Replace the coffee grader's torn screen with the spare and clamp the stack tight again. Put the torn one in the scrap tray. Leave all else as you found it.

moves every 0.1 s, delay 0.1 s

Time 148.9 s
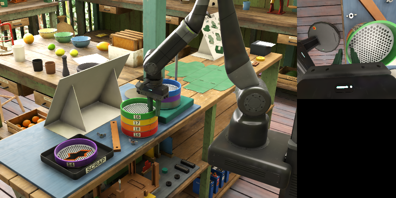C525 R506672578500600500419500559026e555538555

hold
hold
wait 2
R500496500
R500492500
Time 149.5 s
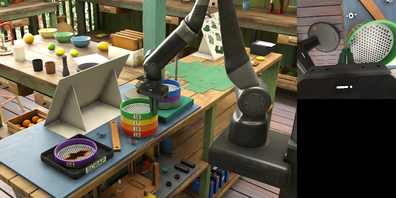C525 R506672578500600500419500559005e555538555

R501487500
R503484500500500501500
R515482501
R529482502
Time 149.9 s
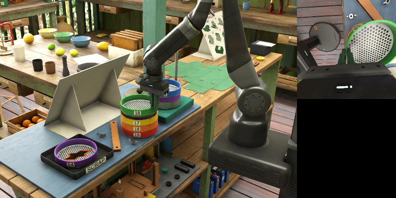C525 R507666578500600500419500559005e559536554

R541482504
R547482508
R549482514
R547482521
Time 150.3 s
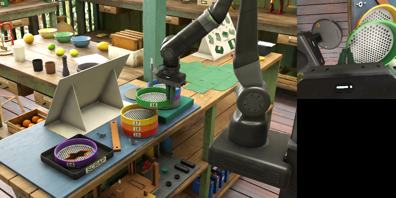C525 R525658581500600500419500559005e577531553

R541483529
R535485536
R525486542
R515487547
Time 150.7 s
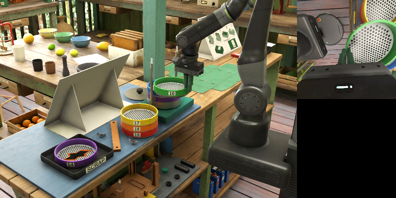C525 R542651594500600499419500559005e593530550

R504489549
R494491548
R485493543
R480496538
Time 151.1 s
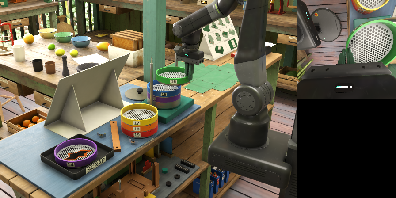C525 R543647615500600499419501559005e587530556

R478500529
R480503521
R488507511
R497511503
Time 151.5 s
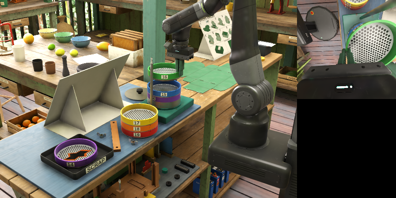C525 R534648626501600500419501559005e577533566

R500509499
R501505499
R500502499
hold
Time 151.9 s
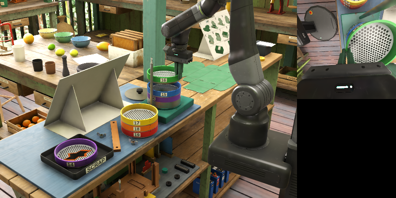C525 R534652627501600500419500559005e574534568

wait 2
R501499500
R501501500
R501508499
R501516499
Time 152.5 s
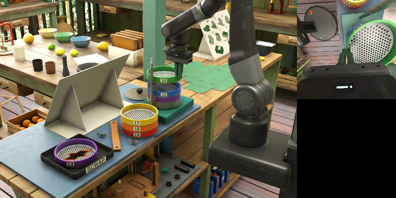C525 R534652627500600500419500559005e574534569

R501518500
R501516500
R501511499
R501506499
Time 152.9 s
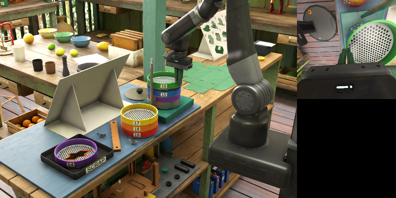C525 R534660627501600500419501559005e570535572

hold
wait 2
R500500499500500500521
hold
hold
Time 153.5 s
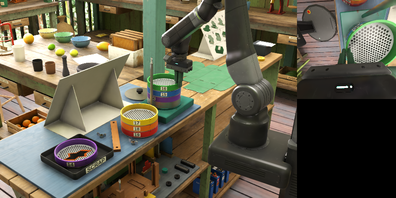C525 R534662627500600500419500559005e569536573

hold
hold
hold
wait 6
R500494499
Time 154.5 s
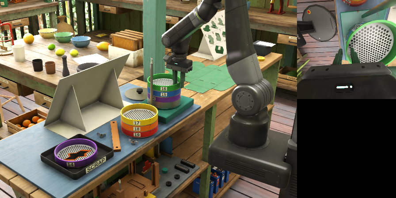C525 R534662627500600500419500559026e569536573

R501487499
R501482499
R500479497
R494480486
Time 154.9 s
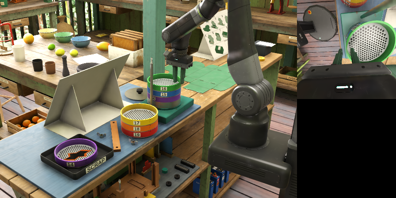C525 R534656626500600500419500559026e572535571

R488483474
R482490464
R479497457
R476503454
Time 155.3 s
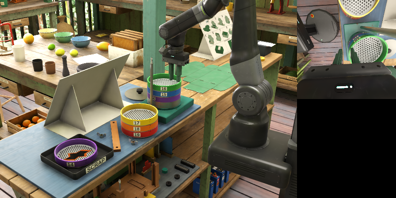C525 R528650614500600500419500559026e576532563

R474507453
R473511453
R473513455
R475515460
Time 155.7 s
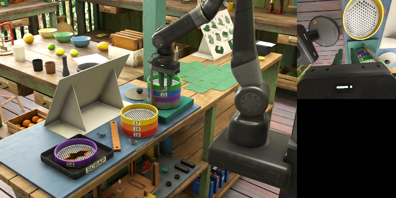C525 R516653593501600501419500559026e574532557

R478516465
R483516472
R487515480
R493515489
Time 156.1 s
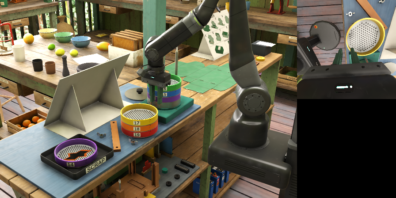C525 R507660579501600501419500559026e566534554

R498514497
R501511500
R501506500
R501503500
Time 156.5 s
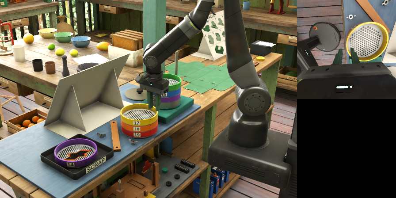C525 R506666577500600500419500559026e560536554

hold
hold
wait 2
R500507500
R500514500
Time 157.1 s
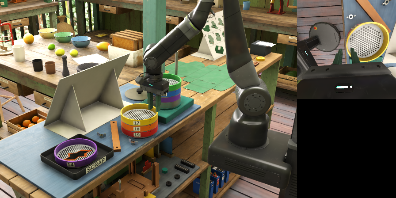C525 R506666577500600500419500559026e559536554

R500517500
R501516500
R501516500
R501515501
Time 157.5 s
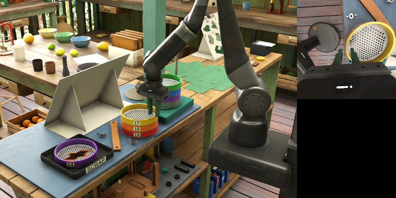C525 R506673577500600500419500559026e553539555

R501511501
R501507500
hold
hold
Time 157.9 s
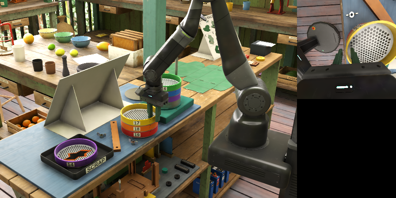C525 R506679578500600500419500559026e548541555

R501500500500500501475
R501500500
R501499500500500500500
hold
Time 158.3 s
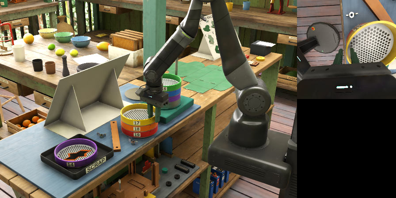C525 R506679578500600500419500559013e548541555

hold
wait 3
R501496500
R501491500
R501486500
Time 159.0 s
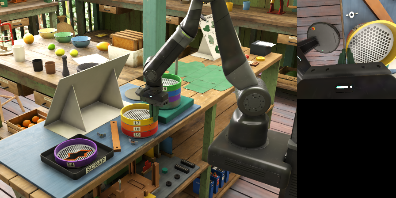C525 R506678578500600500419500559005e549541555

R502483500
R510478500
R520472500
R529468502
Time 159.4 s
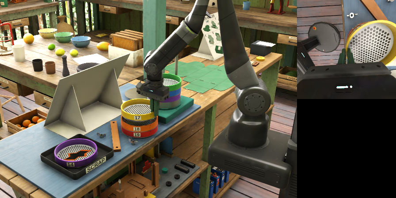C525 R507671578500600500419500559005e556537555

R535467504
R538467507
R540468511
R540470517
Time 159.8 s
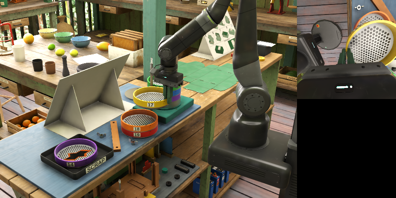C525 R522657579500600500419500559005e579531552

R538473522
R534477529
R529480536
R520484542
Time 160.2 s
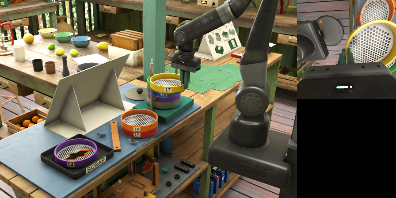C525 R538645589499600499419500559005e599530548

R512487545
R502490546
R493493546
R485497542
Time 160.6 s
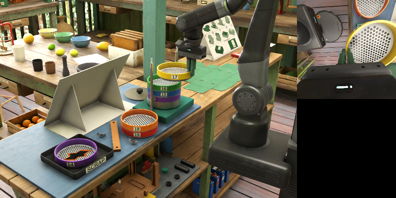C525 R544639608500600499419500559005e595530550

R481500536
R479503528
R481507520
R488510510
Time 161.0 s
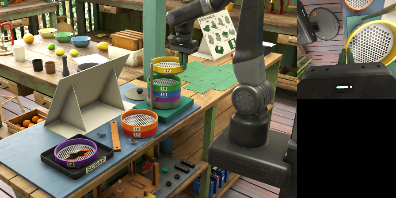C525 R537639624500600499419501559005e583531561

R496512503
R501509499
R501506499
hold
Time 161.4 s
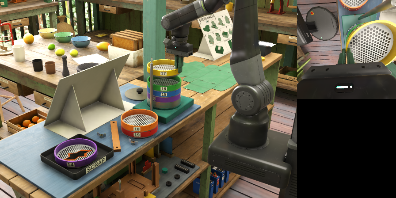C525 R534644626500600500419500559005e578532565

hold
hold
R500508500
R500517500
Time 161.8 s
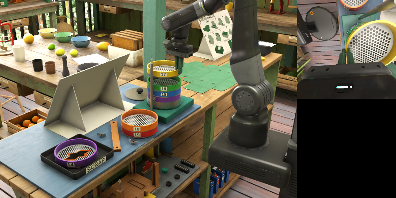C525 R534645626500600500419500559005e578533565

R501520499
R501517499
R500511499
R501506499
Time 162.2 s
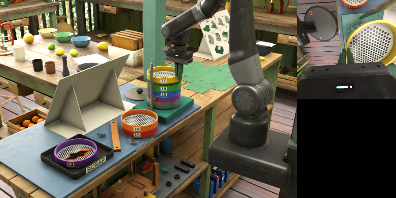C525 R534653627500600500419500559005e574534569

R501502499
hold
hold
R500500500500500500521
hold
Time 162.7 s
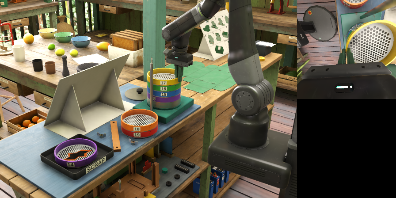C525 R534655626500600500419500559005e573534570

hold
hold
hold
hold
R501494499
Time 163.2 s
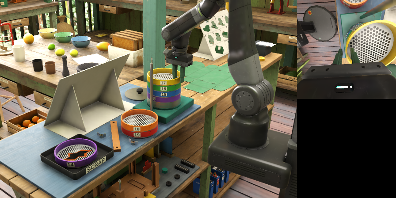C525 R534655627500600500419500559026e573534570

R501487499
R501482499
R500480498
R496481490
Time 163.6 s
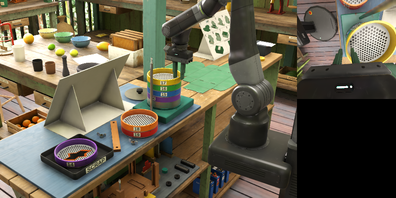C525 R534650626500600500419500559026e575533567

R491485481
R487493473
R484501467
R481507463
